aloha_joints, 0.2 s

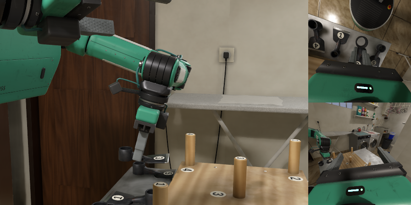R joints 26 46 11 103 -69 68 -57, 603 -363 380, 52 85 -7, 83 -49 28, 110. L joints 67 20 -80 103 -96 96 -83, 461 -1 82, -24 -5 -97, -27 96 2, 16. Torso joints 653. Camera 793 -788 341, -34 93 -16, 94 35 0
[1.178, 0.354, -1.391, 1.803, -1.674, 1.675, -1.448, 0.14, 0.457, 0.802, 0.184, 1.806, -1.209, 1.189, -0.993, 1.00, 0.653]

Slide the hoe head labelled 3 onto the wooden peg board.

[1.191, 0.366, -1.351, 1.804, -1.657, 1.667, -1.311, 0.00, 0.457, 0.802, 0.184, 1.806, -1.209, 1.189, -0.993, 1.00, 0.653]
